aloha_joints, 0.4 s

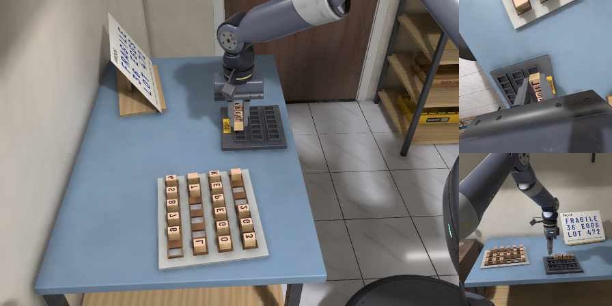R joints 14 64 57 0 60 56, 629 -143 72, -1 1 -100, 94 34 -1, 21. Torso joints 549. Camera 406 643 698, 22 -71 -67, -96 -29 -1
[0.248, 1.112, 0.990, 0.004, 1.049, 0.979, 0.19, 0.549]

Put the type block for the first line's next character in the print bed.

[0.271, 1.128, 0.971, 0.002, 1.050, 0.959, 0.10, 0.549]
